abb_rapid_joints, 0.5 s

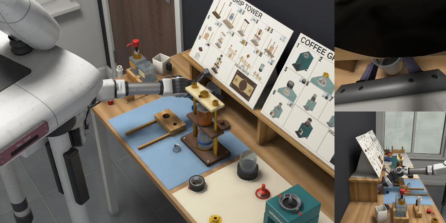R joints -46 71 98 82 150 36 127, 976 -3 42, 81 -14 -57, -17 -99 0, 61. Torso joints 672. Camera -439 -973 1329, 59 51 -62, 62 -78 -5
MoveAbsJ [-46.4,70.6,98.1,81.6,150.0,35.7,126.9], vmax, fine, tool0;
g_MoveTo 61.4;
Set_torso [672.0];

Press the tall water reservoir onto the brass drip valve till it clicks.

MoveAbsJ [-49.1,71.0,98.3,86.2,150.6,37.8,126.2], vmax, fine, tool0;
g_MoveTo 46.4;
